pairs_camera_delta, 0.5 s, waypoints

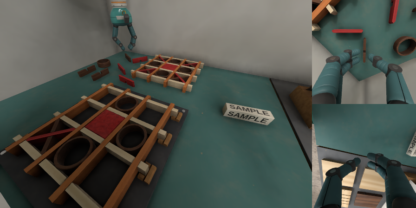R 212 90 82, 0 74 67, 19 -66 73, 15, tips 0 -17 145, 12 15 147, -12 16 146. L -147 -286 550, 1 73 68, -90 31 -32, 18, tips 0 18 146, 12 -17 147, -12 -17 147. Base. Head 42 42. Camera 1041, 0 -74 -67

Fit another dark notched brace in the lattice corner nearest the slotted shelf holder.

R: position x=+1 y=+0 z=+0 rotation rx=-0.1 ry=+0.1 rz=+0.0 grip=+1 thumb thumb_x=+0 thumb_y=+0 thumb_z=+0 index index_x=+0 index_y=+0 index_z=+0 middle middle_x=+0 middle_y=+0 middle_z=+0 | L: position x=-4 y=+0 z=+7 rotation rx=+0.5 ry=-1.2 rz=-1.0 grip=-1 thumb thumb_x=+0 thumb_y=+1 thumb_z=+0 index index_x=+0 index_y=-1 index_z=+0 middle middle_x=+0 middle_y=-1 middle_z=+0 | base forward=+0 left=+0 turn_left=+0.0 | head pan=-0.1 tilt=+0.0
